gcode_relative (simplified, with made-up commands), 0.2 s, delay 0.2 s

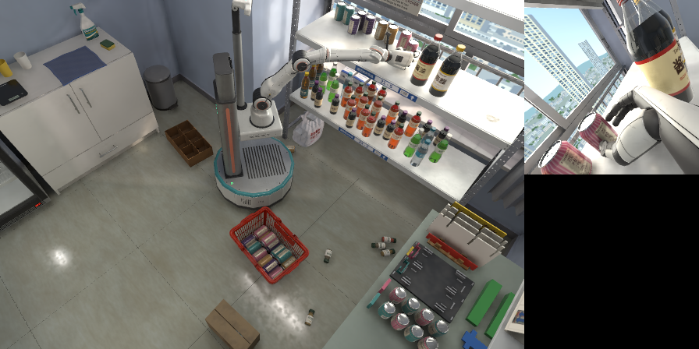R 955 -24 1142, 67 66 -34, 70 -71 -1, 44, tips 22 34 176, 34 100 178, 9 99 178, -14 57 94, -30 55 85. Base. Camera -246 -1615 2333, 11 58 -81, 98 -18 1

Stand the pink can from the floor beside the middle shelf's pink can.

G91 G1 X11.2 Y11.2 Z0.2
